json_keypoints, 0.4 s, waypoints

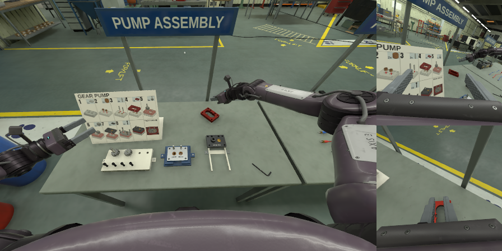R 748 -186 163, 58 48 -66, 64 -77 0, 17. L 457 393 282, 75 -66 -7, -63 -74 24, 110. Base. Camera 131 -2 675, 62 -3 -78, -4 -100 0
{"right": {"points": [678.8, -244.0, 242.3, 736.5, -172.2, 163.1, 759.9, -200.4, 163.2]}, "left": {"points": [366.8, 471.2, 290.0, 416.3, 344.3, 296.9, 497.7, 440.9, 266.2]}, "base": [0.0, 0.0, 0.000]}

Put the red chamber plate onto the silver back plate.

{"right": {"points": [678.1, -243.5, 170.2, 718.1, -150.2, 91.5, 777.0, -220.8, 91.4]}, "left": {"points": [367.1, 471.1, 289.9, 416.6, 344.1, 296.9, 498.0, 440.7, 266.2]}, "base": [-0.1, 0.0, 0.000]}
